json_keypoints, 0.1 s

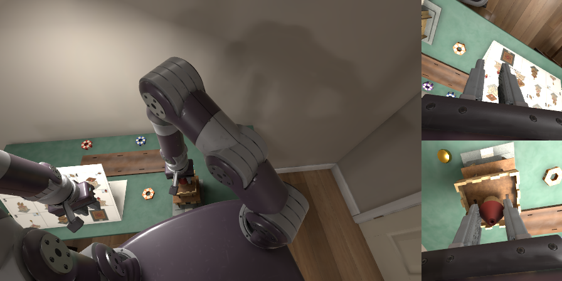R 320 -22 1011, 0 -1 -100, 24 97 -1, 36. L 280 267 1121, 1 0 -100, -10 100 0, 24. Base. Camera 7 -22 1753, 51 -18 -84, -34 -94 0
{"right": {"points": [320.2, -21.3, 1131.1, 313.2, -49.6, 1011.4, 326.7, 4.9, 1010.9]}, "left": {"points": [279.4, 266.6, 1241.2, 278.2, 289.2, 1121.3, 282.6, 244.9, 1121.2]}, "base": [0.0, 0.0, 0.000]}

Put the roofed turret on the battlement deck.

{"right": {"points": [319.9, -21.4, 1125.4, 314.2, -44.7, 1005.5, 325.4, 0.3, 1005.3]}, "left": {"points": [279.5, 266.6, 1241.2, 278.2, 289.1, 1121.3, 282.6, 244.9, 1121.2]}, "base": [0.0, -0.1, 0.000]}
